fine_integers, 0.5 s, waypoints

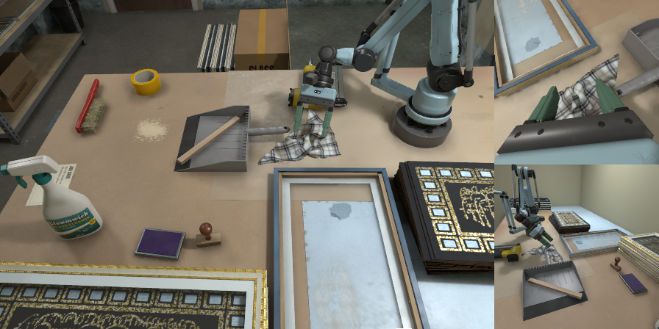R 302 -188 77, 60 32 -73, 47 -88 0, 70. Camera 904 262 776, -41 -52 -75, -74 67 -5
30179,-18849,7693,-26886,-6658,-10604,6980

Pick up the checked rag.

30231,-18835,2231,-26893,-6661,-10581,6980
